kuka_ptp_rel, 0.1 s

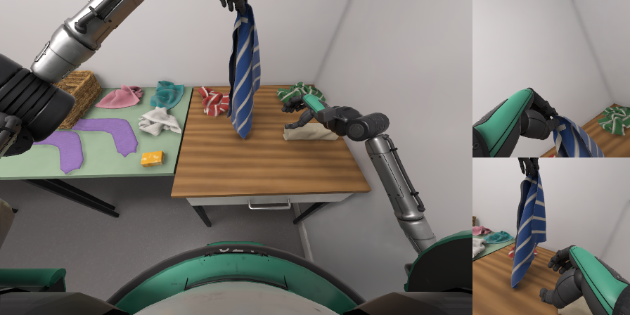R joints 5 34 -3 123 44 -50 23, 508 -169 996, 32 50 -80, 92 4 39, 44, tips 15 17 124, 21 76 125, 4 76 125, -13 77 122, -28 79 109. L joints 86 25 -61 92 36 -63 57, 641 -13 1239, 48 -29 -83, -84 12 -52, 0, tips 18 -41 124, 22 -54 127, 3 -49 125, -13 -47 121, -28 -49 110. Torso joints 303. Base. Head 0 52. Camera 104 0 1348, 57 0 -82, 0 -100 0

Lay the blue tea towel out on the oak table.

R: PTP_REL {A1 -0.79, A2 -1.73, A3 0.76, A4 0.15, A5 -0.81, A6 0.63, A7 2.07}
R: GRIP(43.8)
L: PTP_REL {A1 0.05, A2 -1.02, A3 0.25, A4 0.01, A5 -1.57, A6 -2.41, A7 3.22}
